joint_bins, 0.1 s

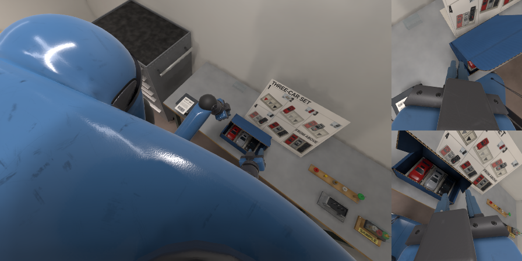R joints -46 -28 130 -40 -64 3, 384 -86 210, 81 1 -59, 44 -67 59, 41. L joints -3 -10 125 14 -82 -37, 472 142 207, 52 -27 -81, -62 -77 -15, 7. Torso joints 786. Base. Camera 74 35 887, 29 24 -93, 63 -77 0

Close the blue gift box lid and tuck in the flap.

123 134 130 129 118 99 120 128 147 108 138 114 108 23 128 128 128 128
